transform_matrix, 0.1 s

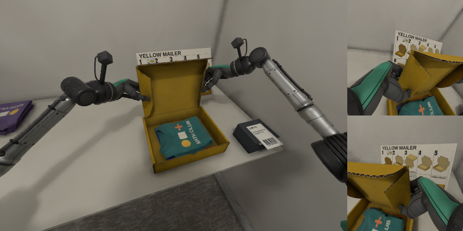R 622 -211 191, -14 65 -75, 99 15 -5, 31, tips 13 25 124, 21 71 125, 4 71 125, -13 71 122, -27 73 109. L 581 24 194, 10 -81 -58, -99 -16 5, 32, tips 13 -24 124, 21 -71 125, 4 -72 125, -12 -71 122, -28 -72 109. Base. Head -9 34. Camera 153 -13 478, 72 -12 -68, -15 -99 2
right matrix: -0.080 0.987 -0.139 0.622 0.745 0.152 0.649 -0.211 0.662 -0.052 -0.748 0.191; gripper: 0.031; thumb: 0.013 0.025 0.124; index: 0.021 0.071 0.125; middle: 0.004 0.071 0.125; ring: -0.013 0.071 0.122; little: -0.027 0.073 0.109
left matrix: 0.131 -0.986 0.099 0.581 -0.563 -0.156 -0.812 0.024 0.816 0.051 -0.576 0.194; gripper: 0.032; thumb: 0.013 -0.024 0.124; index: 0.021 -0.071 0.125; middle: 0.004 -0.072 0.125; ring: -0.012 -0.071 0.122; little: -0.028 -0.072 0.109
base: 0.000 0.000 0.000
head: -0.149 0.601

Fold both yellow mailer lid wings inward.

right matrix: -0.080 0.987 -0.139 0.622 0.744 0.152 0.650 -0.205 0.663 -0.051 -0.747 0.192; gripper: 0.014; thumb: 0.016 0.031 0.122; index: 0.021 0.066 0.124; middle: 0.003 0.072 0.125; ring: -0.013 0.067 0.122; little: -0.027 0.068 0.109
left matrix: 0.132 -0.986 0.101 0.583 -0.563 -0.159 -0.811 0.019 0.816 0.050 -0.576 0.194; gripper: 0.029; thumb: 0.015 -0.028 0.124; index: 0.021 -0.069 0.125; middle: 0.004 -0.071 0.125; ring: -0.012 -0.071 0.121; little: -0.027 -0.069 0.109
